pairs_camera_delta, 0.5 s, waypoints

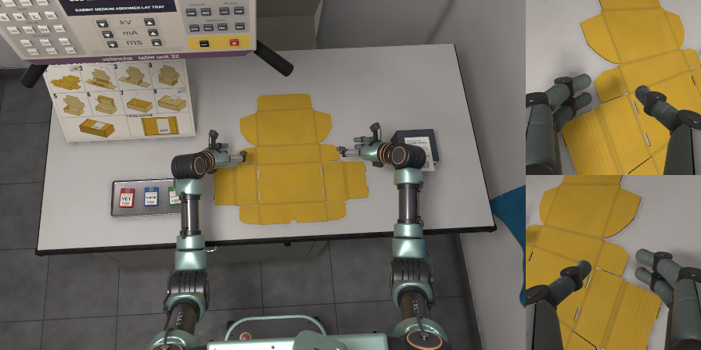R 267 -88 1455, -50 -17 85, 85 -28 44, 50, tips 0 -34 146, 12 33 147, -12 33 147. L -90 -71 1444, 45 -21 87, 89 21 -40, 49, tips 0 34 146, 12 -33 146, -12 -33 146. Base. Camera 2234, 1 -33 -94

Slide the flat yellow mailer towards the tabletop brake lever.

R: position x=-1 y=+22 z=+55 rotation rx=+0.0 ry=+0.0 rz=+0.0 grip=+1 thumb thumb_x=+0 thumb_y=+0 thumb_z=+0 index index_x=+0 index_y=+0 index_z=+0 middle middle_x=+0 middle_y=+0 middle_z=+0 | L: position x=-1 y=+22 z=+56 rotation rx=+0.1 ry=-0.1 rz=-0.1 grip=+1 thumb thumb_x=+0 thumb_y=+0 thumb_z=+0 index index_x=+0 index_y=+0 index_z=+0 middle middle_x=+0 middle_y=+0 middle_z=+0 | base forward=+0 left=+0 turn_left=+0.0
